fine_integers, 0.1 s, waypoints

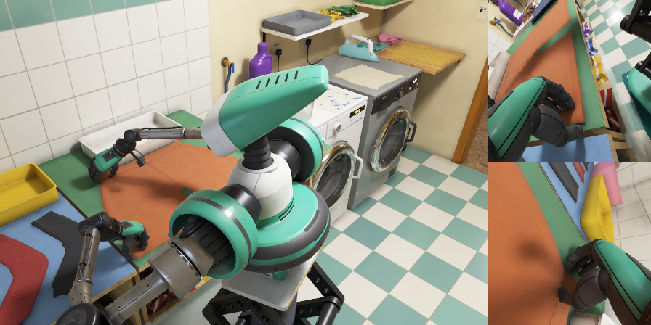R 745 -99 886, 43 -11 -90, 35 94 5, 32, tips 14 23 124, 21 70 125, 4 70 125, -12 71 122, -28 73 109. L 379 129 885, 6 -3 -100, 1 100 -3, 32, tips 16 -23 125, 21 -70 125, 4 -70 125, -12 -71 122, -28 -73 109. Base. Camera -334 727 1791, 41 -72 -55, -87 -49 0
74474,-9932,88624,4887,26427,-422,3230,1415,2309,12374,2127,7048,12526,384,7029,12544,-1234,7127,12171,-2767,7314,10921,37930,12866,88544,93,30861,-444,3240,1598,-2260,12472,2084,-6966,12532,416,-7034,12530,-1231,-7098,12167,-2760,-7310,10921,0,0,0

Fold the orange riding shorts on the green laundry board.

74444,-9831,88303,4879,26469,-401,3198,1531,2299,12373,2179,7106,12595,380,7061,12587,-1238,7138,12176,-2755,7471,10919,37940,13000,88172,95,30893,-243,3181,1655,-2345,12469,2098,-6984,12563,421,-7028,12578,-1234,-7092,12171,-2749,-7466,10919,26,36,5
